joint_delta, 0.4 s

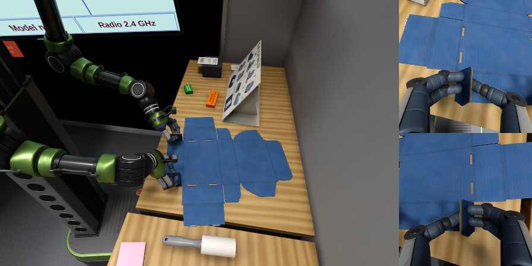R joints 7 -18 105 51 -74 60, 440 -161 45, 48 10 -87, 6 -100 -8, 6, tips 0 -12 130, 12 11 131, -12 11 131. L joints -23 -18 102 41 -45 81, 444 35 45, 56 -6 -83, -2 -100 6, 6, tips 0 12 130, 12 -11 131, -12 -12 131. Torso joints 780. Base. Camera 506 -599 750, 3 68 -73, 100 -5 0

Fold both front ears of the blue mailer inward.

R510428477608681254494t500506497i500495498m500496498 L439448449604754260494t500494497i500505498m500504498 B500500500
